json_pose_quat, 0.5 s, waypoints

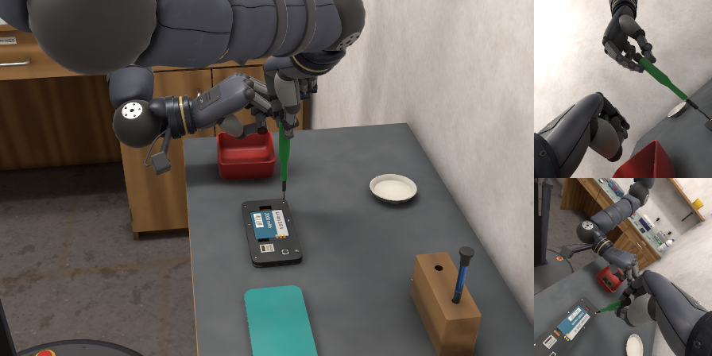R 475 -40 1021, 3 5 -100, -42 90 3, 1, tips 15 37 124, 15 62 125, 7 45 63, -10 43 56, -22 42 51. L 464 77 961, 83 26 -49, -51 2 -86, 0, tips 21 -44 81, 17 -48 124, 6 -44 74, -10 -40 66, -23 -38 60. Base. Camera 509 -868 1489, -6 83 -56, 100 7 -1
{"right": {"position": [0.475, -0.040, 1.021], "rotation": [0.018, -0.217, 0.976, 0.020], "gripper": 0.001, "thumb": [0.015, 0.037, 0.124], "index": [0.015, 0.062, 0.125], "middle": [0.007, 0.045, 0.063], "ring": [-0.010, 0.043, 0.056], "little": [-0.022, 0.042, 0.051]}, "left": {"position": [0.464, 0.077, 0.961], "rotation": [0.429, -0.649, 0.570, -0.264], "gripper": 0.000, "thumb": [0.021, -0.044, 0.081], "index": [0.017, -0.048, 0.124], "middle": [0.006, -0.044, 0.074], "ring": [-0.010, -0.040, 0.066], "little": [-0.023, -0.038, 0.060]}, "base": [0.000, 0.000, 0.000]}

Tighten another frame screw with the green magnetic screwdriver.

{"right": {"position": [0.472, -0.042, 1.018], "rotation": [0.024, 0.107, 0.994, 0.012], "gripper": 0.000, "thumb": [0.017, 0.055, 0.117], "index": [0.018, 0.043, 0.118], "ring": [-0.010, 0.042, 0.056], "little": [-0.021, 0.041, 0.051]}, "left": {"position": [0.465, 0.077, 0.961], "rotation": [0.430, -0.649, 0.570, -0.264], "index": [0.017, -0.048, 0.125], "middle": [0.006, -0.044, 0.075]}}
